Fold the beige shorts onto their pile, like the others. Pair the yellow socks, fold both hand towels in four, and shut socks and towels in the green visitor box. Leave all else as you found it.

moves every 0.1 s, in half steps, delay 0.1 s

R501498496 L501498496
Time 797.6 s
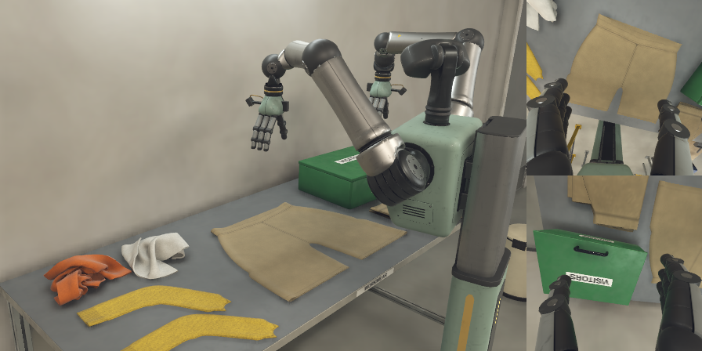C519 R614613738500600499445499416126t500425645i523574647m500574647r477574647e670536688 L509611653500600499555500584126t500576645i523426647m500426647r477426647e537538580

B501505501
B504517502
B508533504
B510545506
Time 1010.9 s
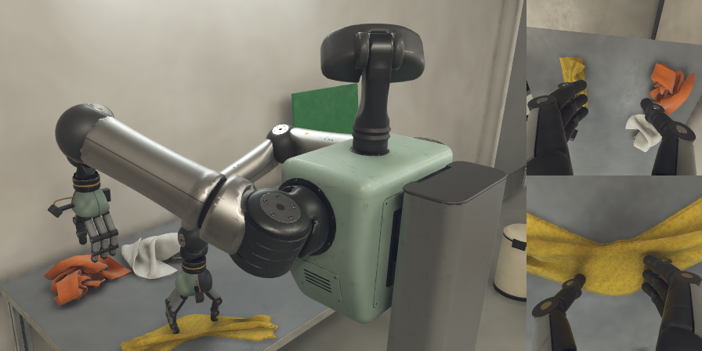C519 R458695531498600500406498465085t500447645i523550647m500550647r477550647e515589566 L399642529500600500429500571079t500549645i523452647m500453647r477452647e426555462

R503504500t500501499i500501499
Rm500501499
R503504500
R503504500
hold
R503504500
Rt500501501
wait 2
Rt500503501i500497501m500497501r500498500
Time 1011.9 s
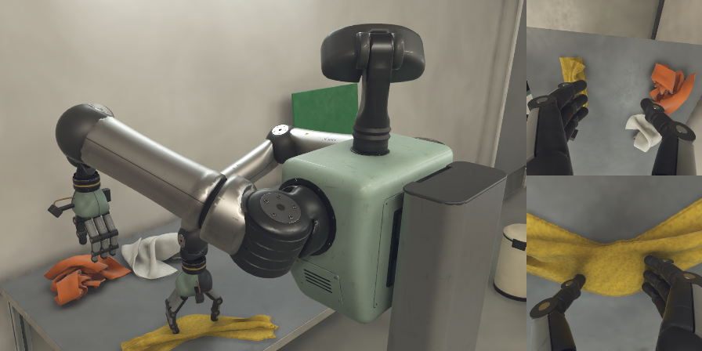C519 R458695531498600500406498465085t500448645i523550646m500550646r477550647e515589566 L399642529500600500429500571079t500549645i523452647m500453647r477452647e426555462

Rt500505501
Rt500511501i500494501m500494501r500495500
R503504500t500517500i500491500m500492500r500493500
Rt500517499i500491500m500491500r500493500
R503504500t500515499i500492500m500492500r500493500
Rt500512499i500493500m500493500r500494500
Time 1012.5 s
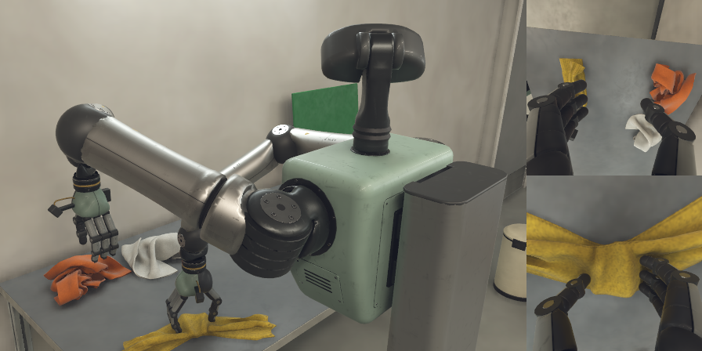C519 R458695531498600500406498465066t500459645i523543647m500543647r477543647e515589566 L399642529500600500429500571079t500549645i523452647m500453647r477452647e426555462

R503502500t500511498i500490499m500490499r500491499
Rt500507499i500492499m500492499
R503504500t500501500i500497500m500496500r500497500
Rt500493501i500503500m500503500r500502500
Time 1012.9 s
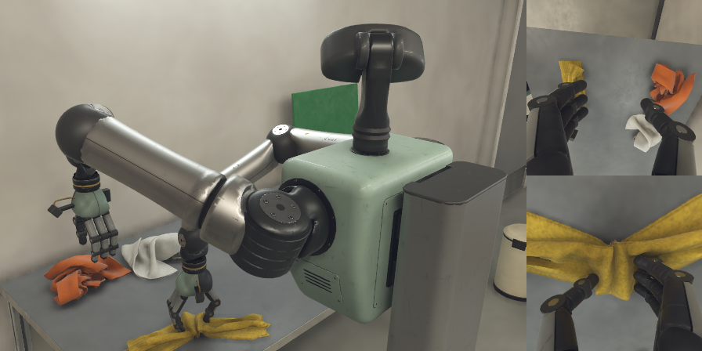C519 R458695531498600499406498465047t500469643i523534646m500534646r477535646e515589567 L399643529500600499430500571079t500549645i523452647m500453647r477452647e426555462

Rt500489502i500506501m500506501r500505501
Rt500489502
Rt500489501i500505500m500505500
R504504501t500491501i500504500m500504500
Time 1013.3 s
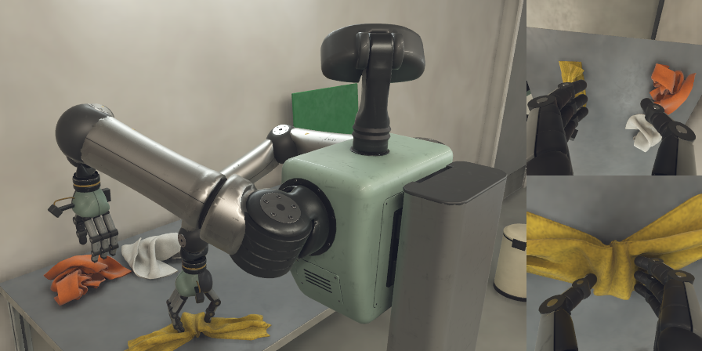C519 R458695530498600499406498465059t500463645i523539647m500539647r477539647e515589567 L399642529500600500429500571079t500549645i523452647m500453647r477452647e426555462

Rt500492501
Rt500499500i500498500m500498500r500498499
Rt500504500i500498500m500498500r500498500
R504504501t500511499i500495500m500495500r500495500
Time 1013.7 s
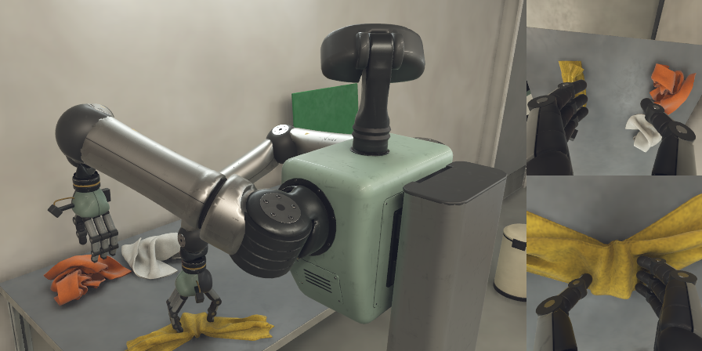C519 R458695531498600500406498465064t500458645i523540646m500540646r477538646e515589566 L399642529500600500429500571079t500549645i523452647m500453647r477452647e426555462

Rt500516498i500492500m500493500r500493500
Rt500517497i500491499m500491499r500492499
Rt500515497i500490499m500491499r500491499
Rt500511498i500491499m500491499r500492499
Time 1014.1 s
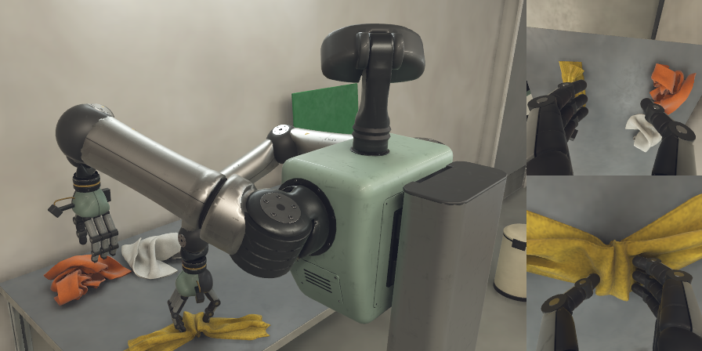C519 R458695531498600499406498465041t500474642i523532646m500532646r477531646e515589567 L399642529500600499430500571079t500549645i523452647m500453647r477452647e426555462

Rt500505500
R504504501t500501501i500496500m500496500r500496500
Rt500499502
Rt500498502i500499501m500499501
Rt500497502
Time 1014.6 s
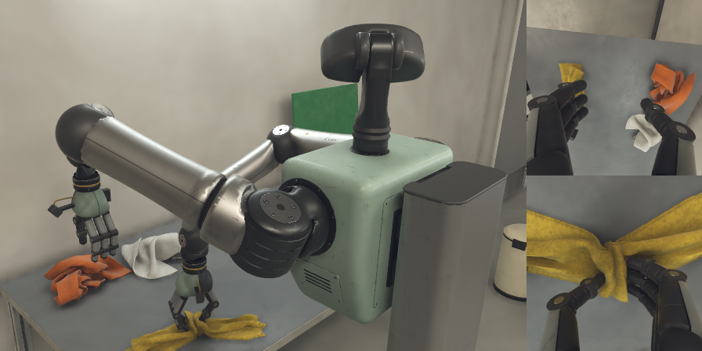C519 R458695531497600499406497465031t500477643i523526646m500526646r477525646e515589567 L399642529500600500429500571079t500549645i523452647m500453647r477452647e426555462

hold
Rt500495502i500500501m500500501r500501501
Rt500493502i500502501m500502501r500503501
Rt500492502m500503501r500504501
Rt500492501i500503500m500503500
Rt500491501i500503500m500503500r500503500
Rt500492501i500503500m500503500
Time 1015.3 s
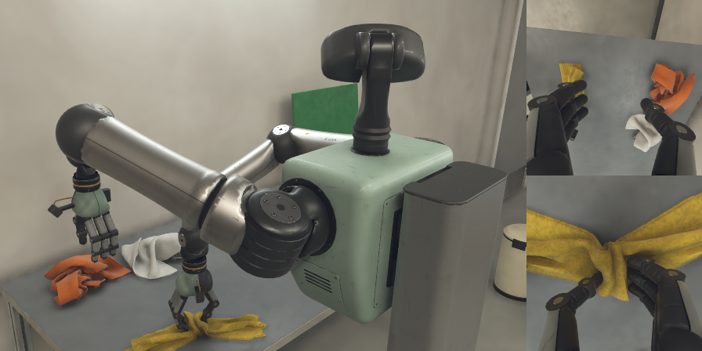C519 R458695531497600499406497465038t500473644i523528646m500528646r477528647e515589567 L399642529500600500429500571079t500549645i523452647m500453647r477452647e426555462

R506504500t500492501i500503500r500502500
Rt500498501i500499500m500499500r500498500
R504504501t500502500r500498500
Rt500509498i500495499m500495499r500495499
Rt500514497i500493499m500493499r500493499
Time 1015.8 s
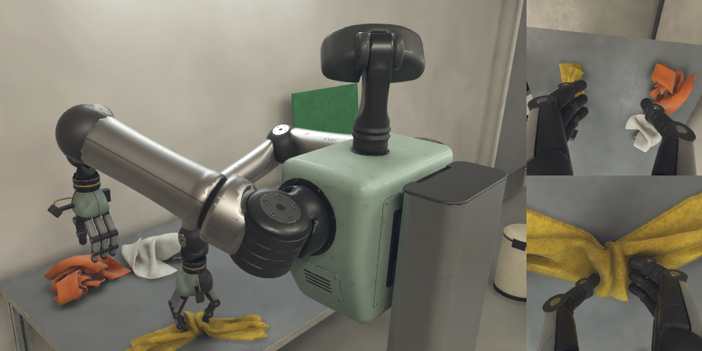C519 R458695531498600499406498465040t500471644i523528646m500529646r477528647e515589567 L399642529500600499430500571079t500549645i523452647m500453647r477452647e426555462

Rt500514497i500493499m500493499r500493499
R504504501t500512497i500493499m500493499r500493499
Rt500509498i500493499m500493499r500494499
Rt500507498i500493499m500494499r500494499
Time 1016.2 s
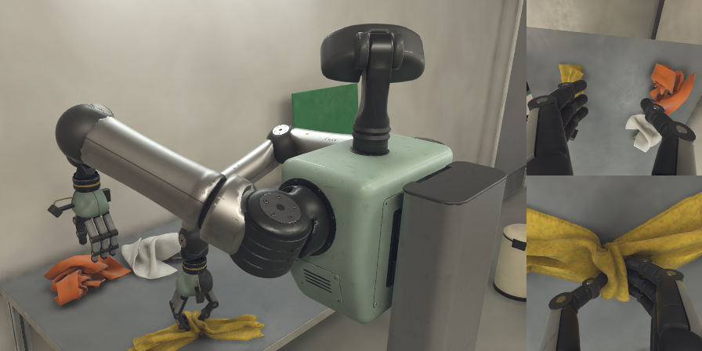C519 R458696531497600499406497465020t500484641i523522645m500521645r477521645e516589567 L399642529500600499429500571079t500549645i523452647m500453647r477452647e426555462

Rt500505499m500495499r500495499
R504504501t500503500i500496500m500496500
Rt500499502i500499501m500498501r500499501
Rt500497502i500500501m500499501r500501501
Rt500499502i500499501m500499501r500500501
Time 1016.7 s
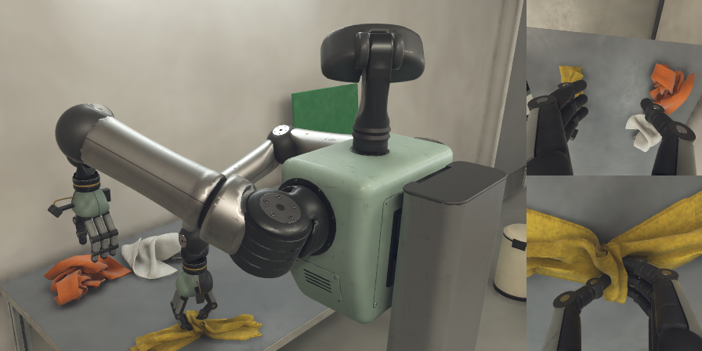C519 R458695531497600499406497465014t500486642i523517645m500517645r477517645e516589567 L399642529500600500429500571079t500549645i523452647m500453647r477452647e426555462

R507506501m500498500r500499500
Rt500503500i500497500m500497500r500498500
R507504501t500508498i500494499m500494499r500495499
Rt500508497m500493499r500494499
Rt500508497i500494499r500494499
Rt500508497i500495499m500493499
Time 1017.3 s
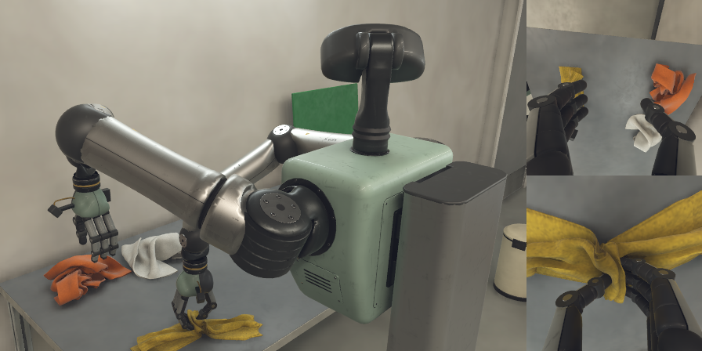C519 R458695531497600499406497465009t500489642i523513645m500516646r477512645e516589567 L399642529500600499430500571079t500549645i523452647m500453647r477452647e426555462

Ri500495499r500496499
Ri500495499m500493498r500496499
R506506503t500508497
R506504503r500496499
hold
Rt500509497r500496499
Ri500495499m500492499
Rm500492498
Rt500509496i500494498
R506506503r500495499
Rt500510496
hold
R503498500500500500500r500495498
R504498501m500491498
R506496503501502499500
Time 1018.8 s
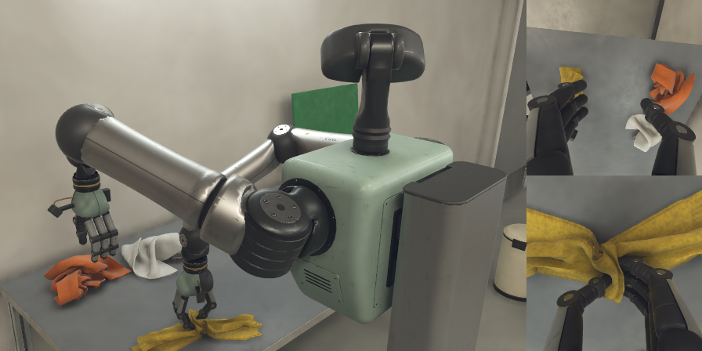C519 R458695531497600499406497465009t500489643i523512645m500515646r477511646e516589568 L399642529500600499429500571079t500549645i523452647m500453647r477452647e426555462

R506486503
R504476501i500494498
R504466501499502499500
R504458501
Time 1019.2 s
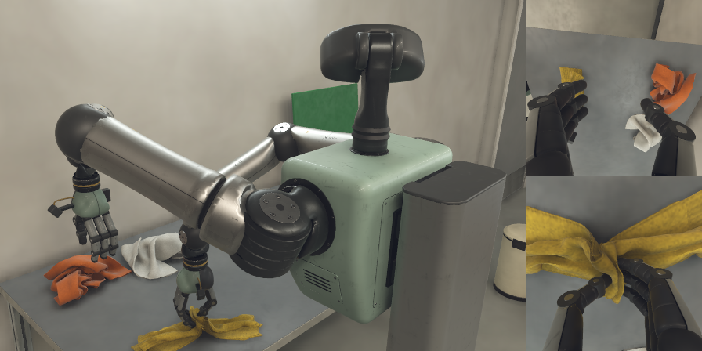C519 R459692531498600500406498466008t500489643i523511645m500515647r477511645e516587568 L399642529500600499430500571079t500549645i523452647m500453647r477452647e426555462

R503452503501502499500
R504450504501502499500
R503446503
R504444504500502500500t500511495e504464501
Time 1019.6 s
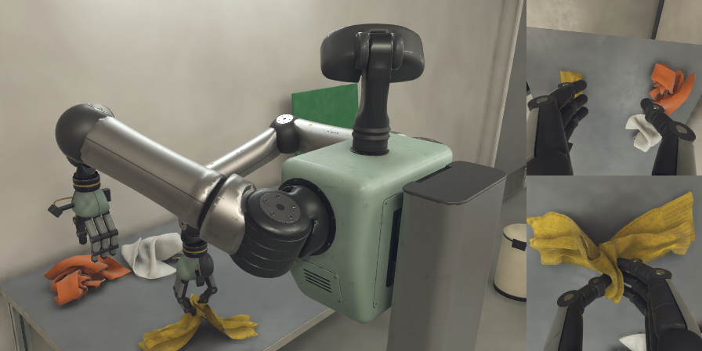C519 R459682532499600500406499467008t500489643i523511645m500515647r477511645e518581570 L399642529500600499430500571079t500549645i523452647m500453647r477452647e426555462

R504442504499504499500e506450500
R506442505e506446497
R504444504501502499500e504450493
R504446504501502499500e504460493
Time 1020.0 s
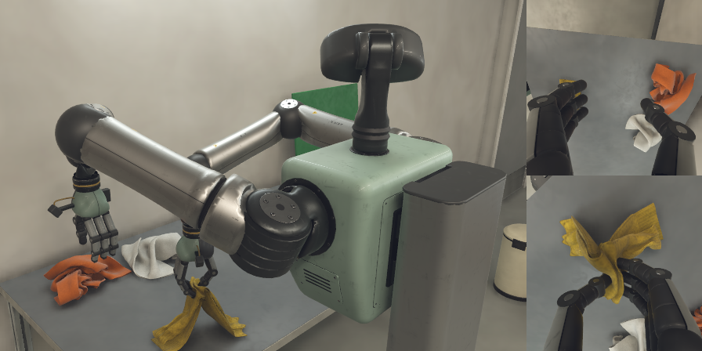C519 R460670533499600500405499469008t500489643i523511645m500515647r477511645e519569569 L399642529500600499429500571079t500549645i523452647m500453647r477452647e426555462

R506448505e508462497
R506452505499502499500e508456494
R507458507e507462493
R507464507500504497500
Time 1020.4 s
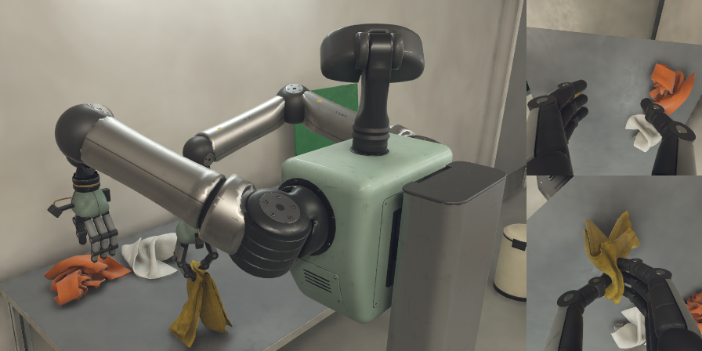C519 R460659534500600500405500470008t500489643i523511645m500515647r477511645e521560569 L399642529500600499429500571079t500549645i523452647m500453647r477452647e426555462

R513466512501506499500
R518468519500508500500e520472508
R526470527500508500500e529466513
R536470534500510500500e537470521
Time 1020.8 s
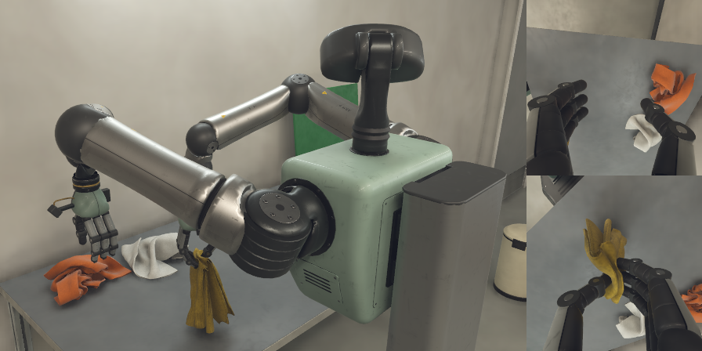C519 R463652538501600500403501475008t500489643i523511645m500515647r477511645e526554570 L399643529500600499429501571079t500549645i523452647m500453647r477452647e426555462

R544470544500512500500m500491497e546478533
R550470552499512499500e552484538
R556470558499510499500e559484539
R560472559500512500500
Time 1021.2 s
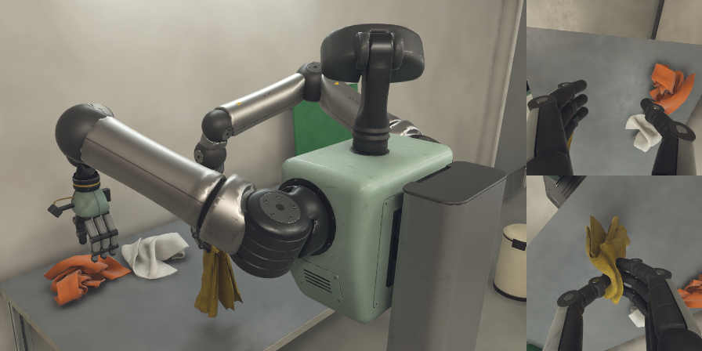C519 R472646548501600500401501483008t500489643i523511645m500515647r477511645e538550578 L399642529500600499430500571079t500549645i523452647m500453647r477452647e426555462

R563472565500512500500e570484536
R563474565500512500500e570470522
R563474565501512499500e571470518
R564474563501512499500e570484522
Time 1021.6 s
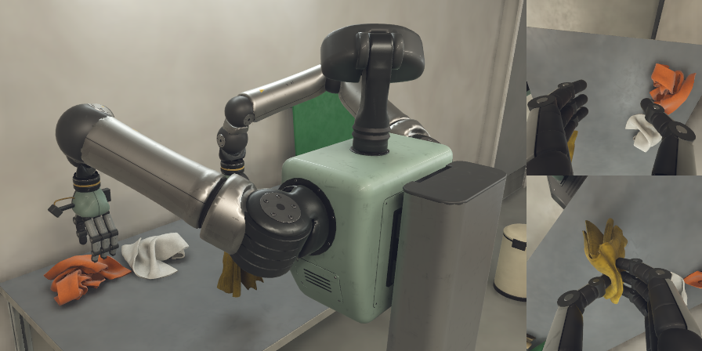C519 R485641562500600500400500492008t500489643i523511645m500515647r477510645e554544585 L399642529500600499430501571079t500549645i523452647m500453647r477452647e426555461

R561478563500512500500r500495499e569494523
R558482560500512500500
R554482556499512499500
R550484547500510497500r500496498
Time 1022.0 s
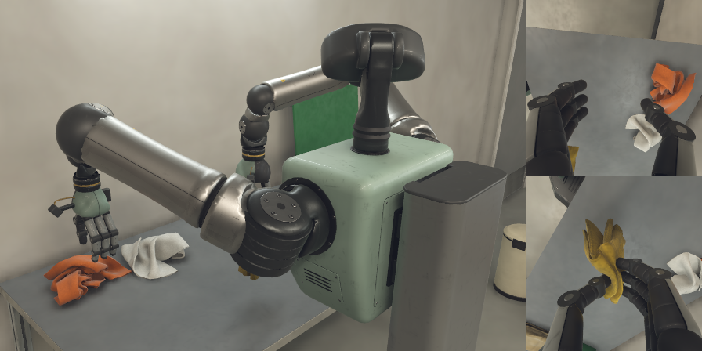C519 R497636575500600500400500501008t500489643i523511645m500515647r477510646e570544590 L399642529500600499429501571079t500549645i523452647m500453647r477452647e426555462

R539486537501508499500
R534488531501508499500
R523492522500508500500
R515496514500506500500
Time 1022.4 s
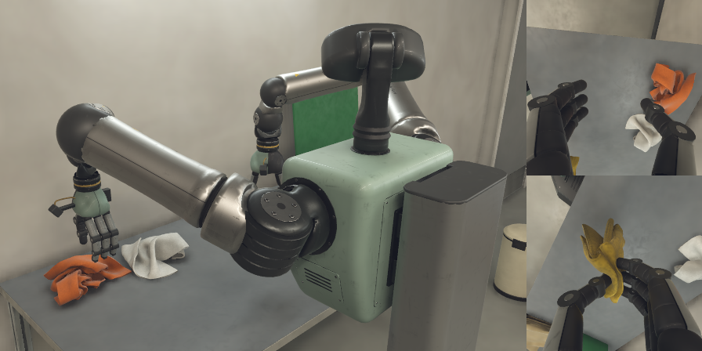C519 R505634584501600499400501507008t500489643i523511645m500515647r477509645e578544591 L399642529500600499429500571079t500549645i523452647m500453647r477452647e426555462

R507498504501504499500
R503496500
hold
hold
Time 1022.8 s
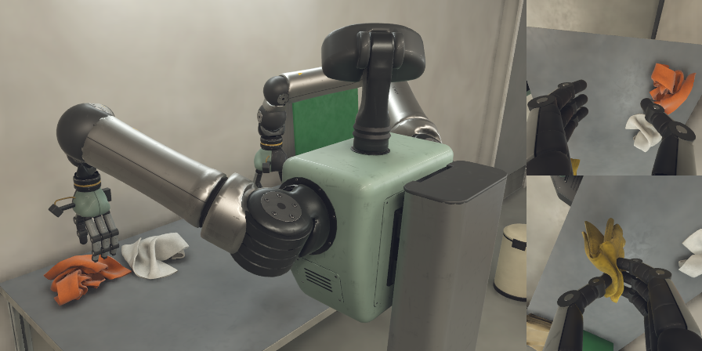C519 R506633585501600500400501509008t500489643i523511645m500515647r477509645e578544591 L399642529500600499429500571079t500549645i523452647m500453647r477452647e426555462

hold
hold
R500500497e496494496
hold
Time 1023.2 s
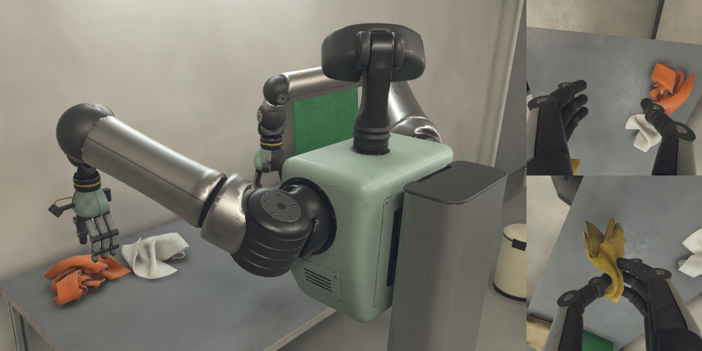C519 R506633585501600500400501509008t500489643i523511645m500515647r477509645e578544591 L399642529500600499430500571079t500549645i523452647m500453647r477452647e426555462

R501498496
hold
hold
hold
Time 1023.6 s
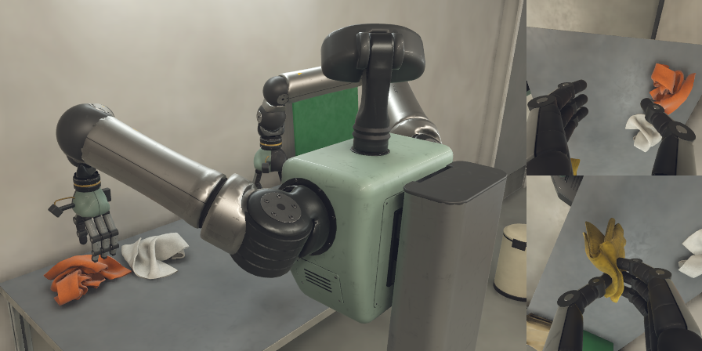C519 R506633585501600500400501509008t500489643i523511645m500515647r477509645e578543590 L399642529500600499429500571079t500549645i523452647m500453647r477452647e426555462

hold
hold
B502496500
B507486500
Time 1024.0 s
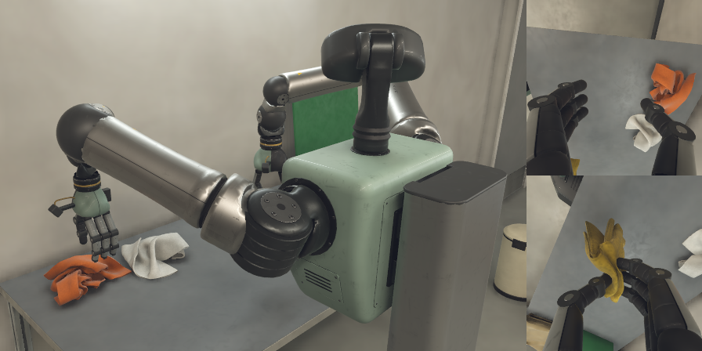C519 R506633585501600500400501509008t500489643i523511645m500515647r477509645e578543591 L399642529500600499429500571079t500549645i523452647m500453647r477452647e426555462

B513474499
R505502510499500501500 B519463499
R507504513 L509498511499502501500 B524454498
B527447498
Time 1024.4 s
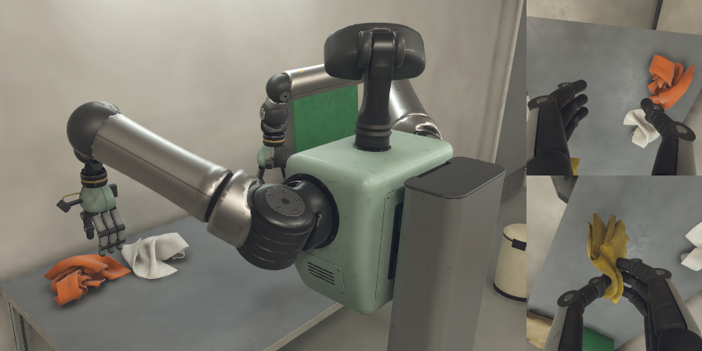C519 R510633598501600500400501510008t500489643i523511645m500515647r477509645e584544607 L403642542500600500430500571079t500549645i523452647m500452647r477452647e431555479

B528444499
B527446499
B526450498
L500498492 B523455498
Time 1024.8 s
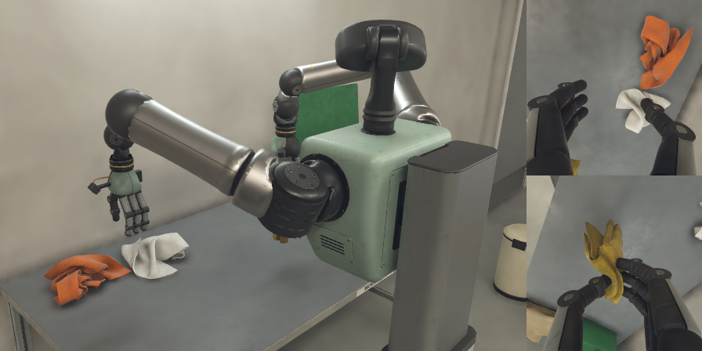C519 R520634624501600500401501510008t500489643i523511645m500515647r477509645e593543632 L413642569500600499431500572079t500549645i523452647m500452647r477452647e439555504

B518464499
B513475500
B507487500
hold
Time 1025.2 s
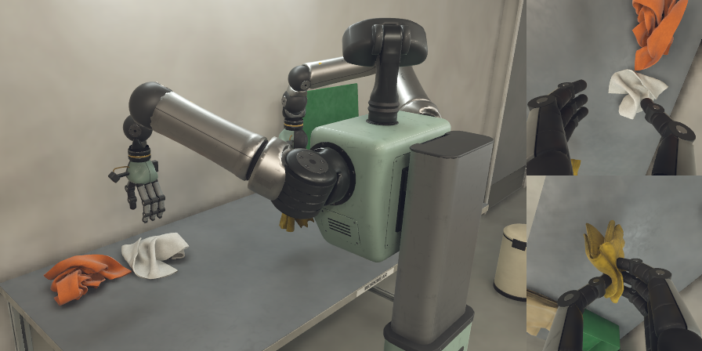C519 R525634640501600499401501510008t500489643i523511645m500515647r477509645e597543644 L418642585500600499431500572079t500549645i523452647m500452647r477452647e443555516

hold
hold
hold
L503500506500500500500
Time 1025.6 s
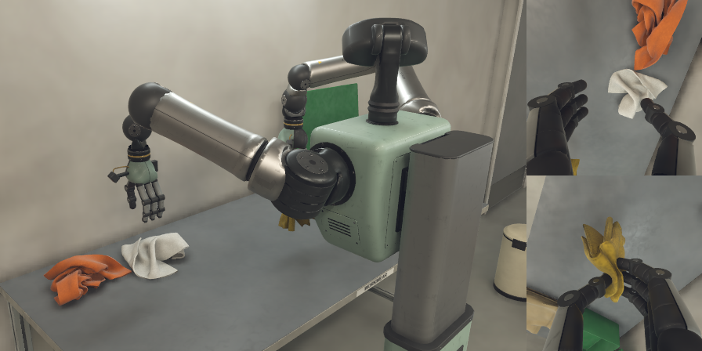C519 R525633638501600500401501510008t500489643i523511645m500515647r477509645e597543644 L417642583500600500431500572079t500549645i523452647m500452647r477452647e443555516

hold
hold
hold
hold
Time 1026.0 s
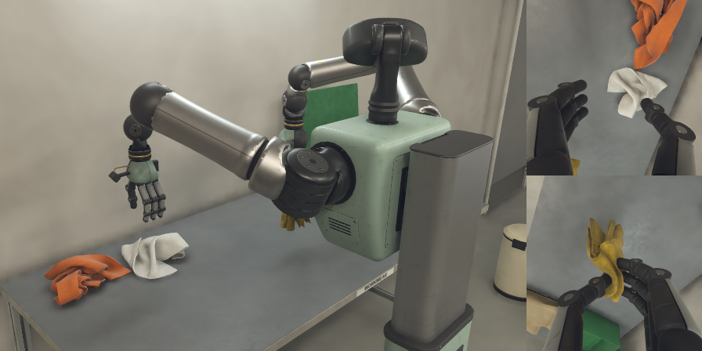C519 R525633639501600500401501510008t500489643i523511645m500515647r477509645e597543644 L418642584500600500431500572079t500549645i523452647m500452647r477452647e443555516

hold
L504504501500496500500t500499500i500501500m500501500r500501500
L506510503500494500500
L509518505500490500500t500497500
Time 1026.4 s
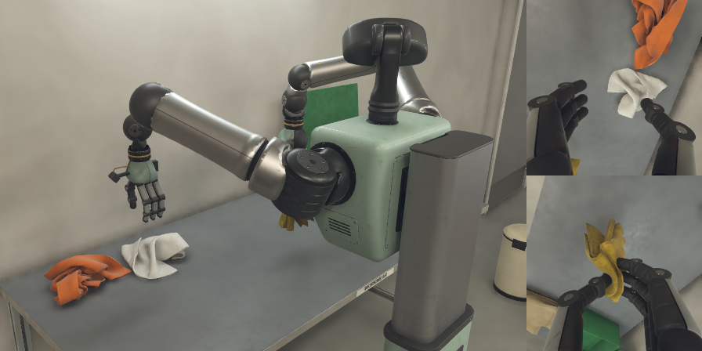C519 R525633639501600500401501510008t500489643i523511645m500515647r477509645e597543644 L418643584500600500429500571079t500549645i523453647m500453647r477453647e443556516

L513528507500488500500t500493500i500503500m500502500r500503500
L516536509500488500500t500498500i500502500r500502500
L517540511501488501500t500498500
L519546512501486501500t500502500
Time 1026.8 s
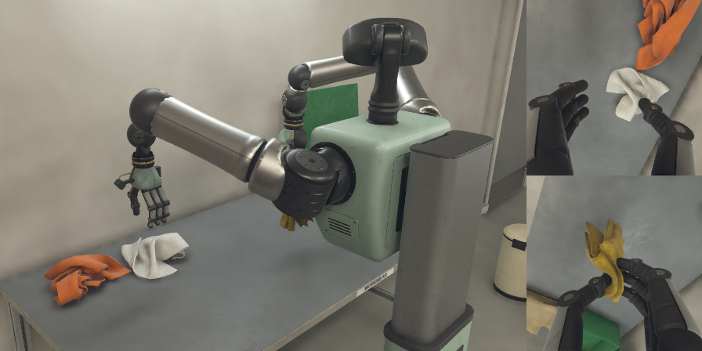C519 R525633639501600500401501510008t500489643i523511645m500515647r477509645e597543644 L420650586500600500424500565073t500545645i523455647m500454647r477455647e443560518

L519548515501484499500t500501500i500501500r500501500
L519550515501484499500t500495500i500504500m500504500r500504500
L520550514500486500500t500498500i500503500m500502500r500503500
L519546512501486501500t500498500i500501500m500501500r500501500
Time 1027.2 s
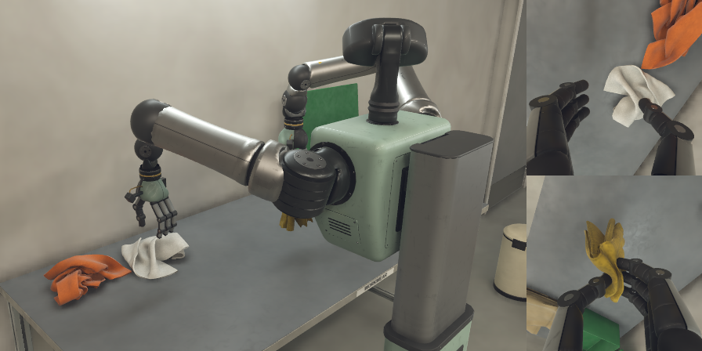C519 R525633639501600500401501510008t500489643i523511645m500515647r477509645e597543644 L424661590500600500417500555071t500545645i523456647m500456647r477456647e442567522

L517542514501486501500t500494500i500503500m500503500r500503500
L516536509500488500500t500500499i500500499m500500499r500500499
L514530508500488500500t500497500i500502500m500502500r500502500
L509520505501490499500t500501500m500502500
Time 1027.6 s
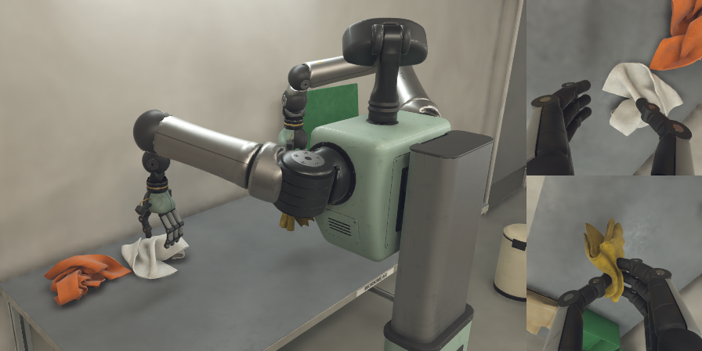C519 R525633639501600500401501510008t500489643i523511645m500515647r477509645e597543644 L427670593500600500412500547066t500542645i523458646m500458647r477458646e443573525

L506514503501492499500
hold
hold
hold
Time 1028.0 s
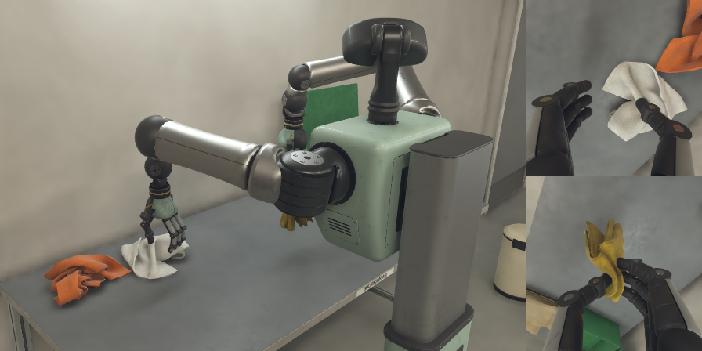C519 R525633639501600500401501510008t500489643i523511645m500515647r477509645e597543644 L428673594500600500410500543065t500542645i523459647m500459647r477459647e443574526

hold
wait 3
L500502497501502501500i500501500r500501500
L501506499501506501500t500497500m500501500
L503514500500508500500t500494500i500503500m500503500r500503500
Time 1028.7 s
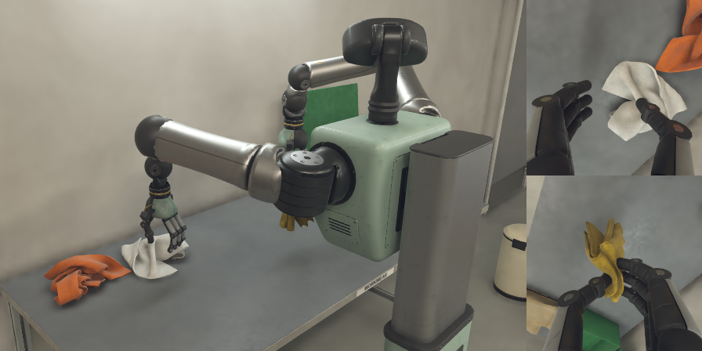C519 R525633639501600500401501510008t500489643i523511645m500515647r477509645e597543644 L428673594500600501410500544065t500542645i523459647m500459647r477459647e443575525

L503518500499510501500t500499500i500501500m500501500r500501500
L504526501499512501500i500501500m500501500r500501500
L503530503501512501500t500501500i500501500m500501500r500501500
L501532501501512501500
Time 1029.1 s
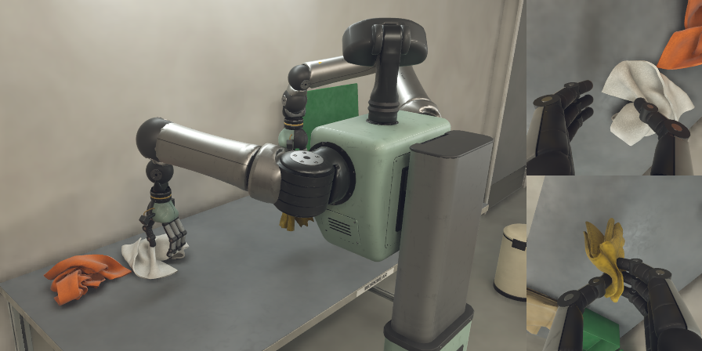C519 R525633639501600500401501510008t500489643i523511645m500515647r477509645e597543644 L428678595500600500414500551061t500540645i523461647m500461647r477461647e443578528

L501532501501512501500
L504536504501512501500i500501500r500501500
L504534504501512501500t500499500i500502500m500501500r500502500
L503532503500512500500t500496500m500502500
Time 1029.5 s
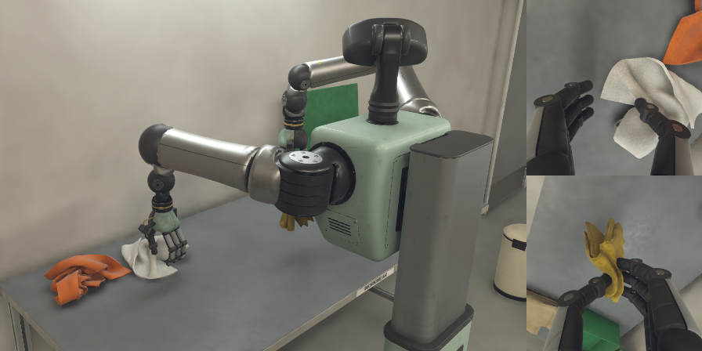C519 R525633639501600500401501510008t500489643i523511645m500515647r477509645e597543644 L429686596499600501419499559061t500540645i523462647m500462647r477462647e444582530

L501530501500512500500t500499500
L503526503501512501500t500497500i500502500r500502500
L503522503501510501500t500499500i500501500r500501500
L501514501501508501500
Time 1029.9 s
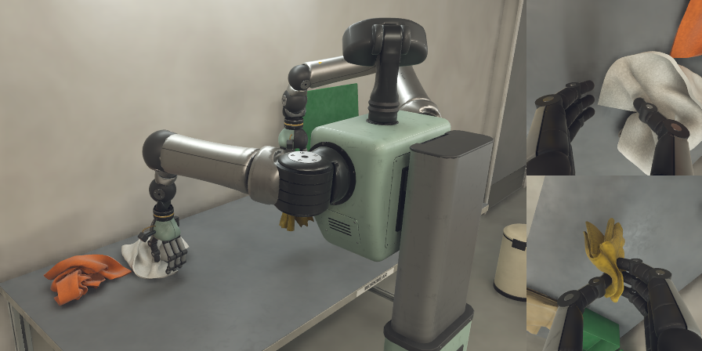C519 R525633639501600500401501510008t500489643i523511645m500515647r477509645e597543644 L429692597499600501425498566057t500538645i523463647m500463647r477463647e445585532

L501508499500506500500
L501504496500504500500
hold
hold
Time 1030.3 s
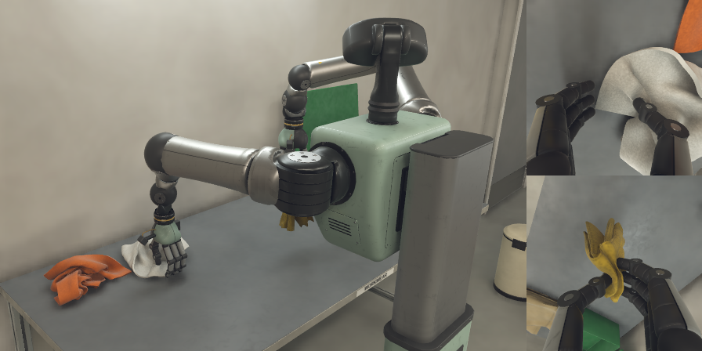C519 R525633639501600500401501510008t500489643i523511645m500515647r477509645e597543644 L429694597498600501427498569057t500537645i523464647m500463647r477464647e446586532

L501498499t500500499
hold
L501500499
L500504497t500501500
L501504496
L503504497
